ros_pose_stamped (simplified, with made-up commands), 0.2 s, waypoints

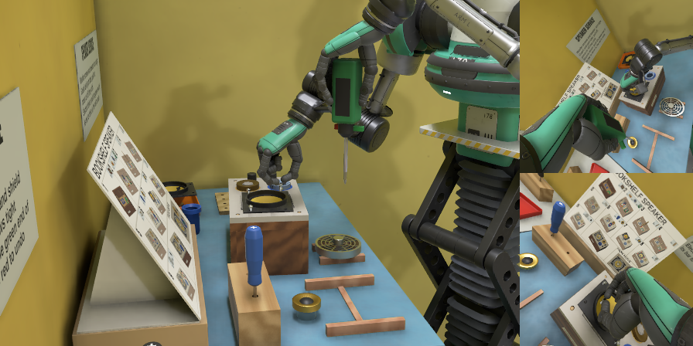R 425 -174 181, 0 -1 -100, 99 -15 0, 0, tips 18 36 106, 19 54 108, 7 44 64, -10 42 58, -21 41 52. L 418 29 395, 0 0 -100, -48 88 0, 36, tips 16 -21 124, 21 -71 126, 4 -71 125, -12 -68 122, -28 -66 109. Base. Camera 1107 858 593, -50 -81 -30, -85 53 -2
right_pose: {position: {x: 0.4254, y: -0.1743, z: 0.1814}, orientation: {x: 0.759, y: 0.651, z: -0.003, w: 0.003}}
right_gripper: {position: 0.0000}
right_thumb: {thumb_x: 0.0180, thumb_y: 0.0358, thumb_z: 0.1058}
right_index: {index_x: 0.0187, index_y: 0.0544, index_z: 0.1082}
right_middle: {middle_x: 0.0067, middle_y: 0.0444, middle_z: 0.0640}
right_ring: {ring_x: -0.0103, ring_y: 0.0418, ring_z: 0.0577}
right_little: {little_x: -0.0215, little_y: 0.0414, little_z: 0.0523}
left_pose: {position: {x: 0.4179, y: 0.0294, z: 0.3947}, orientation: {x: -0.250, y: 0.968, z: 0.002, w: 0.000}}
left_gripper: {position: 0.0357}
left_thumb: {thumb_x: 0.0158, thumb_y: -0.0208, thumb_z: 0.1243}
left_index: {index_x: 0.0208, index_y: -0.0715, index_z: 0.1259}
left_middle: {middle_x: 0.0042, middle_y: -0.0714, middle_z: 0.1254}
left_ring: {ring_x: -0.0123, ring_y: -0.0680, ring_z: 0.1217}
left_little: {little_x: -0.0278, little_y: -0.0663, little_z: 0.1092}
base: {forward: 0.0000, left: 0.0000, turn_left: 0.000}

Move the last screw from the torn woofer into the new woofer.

right_pose: {position: {x: 0.4244, y: -0.1564, z: 0.1604}, orientation: {x: 0.745, y: 0.667, z: -0.001, w: -0.001}}
right_thumb: {thumb_x: 0.0185, thumb_y: 0.0395, thumb_z: 0.1040}
right_index: {index_x: 0.0190, index_y: 0.0505, index_z: 0.1061}
right_middle: {middle_x: 0.0066, middle_y: 0.0440, middle_z: 0.0642}
right_ring: {ring_x: -0.0100, ring_y: 0.0416, ring_z: 0.0578}
right_little: {little_x: -0.0209, little_y: 0.0412, little_z: 0.0526}
left_pose: {position: {x: 0.4176, y: 0.0291, z: 0.3958}, orientation: {x: -0.250, y: 0.968, z: 0.002, w: 0.001}}
left_gripper: {position: 0.0205}
left_thumb: {thumb_x: 0.0160, thumb_y: -0.0589, thumb_z: 0.1102}
left_index: {index_x: 0.0200, index_y: -0.0496, index_z: 0.1197}
left_middle: {middle_x: 0.0043, middle_y: -0.0578, middle_z: 0.1206}
left_ring: {ring_x: -0.0109, ring_y: -0.0617, ring_z: 0.1199}
left_little: {little_x: -0.0277, little_y: -0.0662, little_z: 0.1091}
base: {forward: 0.0000, left: -0.0001, turn_left: 0.000}
